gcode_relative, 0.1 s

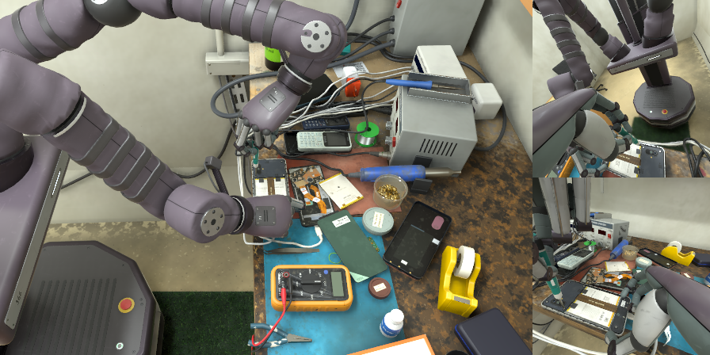R 637 16 795, 5 50 -87, 100 0 6, 40, tips 14 3 134, 15 82 134, 7 35 80, -9 32 70, -22 32 62. L 612 113 890, -10 3 -99, 81 59 -6, 3, tips 15 -33 139, 24 -49 140, 7 -54 141, -9 -29 61, -22 -33 54. Camera 605 -506 1549, 3 63 -78, 100 -4 1

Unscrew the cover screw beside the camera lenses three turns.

T1 G91 G1 X0.0 Y0.0 Z0.0 A0.0 B0.0 C0.0 S37.8
T2 G91 G1 X0.7 Y0.2 Z1.6 A0.0 B0.0 C0.0 S0.0
